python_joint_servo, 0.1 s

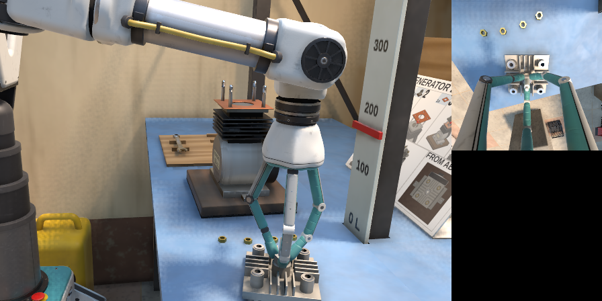R joints 84 61 -90 57 -90 80 -142, 605 -524 802, 0 0 -100, 73 -68 0, 13, tips 0 -12 198, 11 6 198, -12 8 198. Torso joints 310. Camera 443 -1052 1121, 13 95 -29, 99 -12 5
arm.servo_j([1.464, 1.068, -1.571, 0.987, -1.562, 1.396, -2.476])
arm.gripper.move(0.013)
arm.move_thumb(0.000, -0.012, 0.198)
arm.move_index(0.011, 0.006, 0.198)
arm.move_middle(-0.012, 0.008, 0.198)
torso.move(0.310)

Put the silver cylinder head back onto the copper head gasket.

arm.servo_j([1.470, 1.070, -1.570, 0.992, -1.563, 1.403, -2.473])
arm.gripper.move(0.048)
arm.move_thumb(0.000, 0.021, 0.183)
arm.move_index(-0.030, -0.018, 0.173)
arm.move_middle(0.031, -0.017, 0.173)
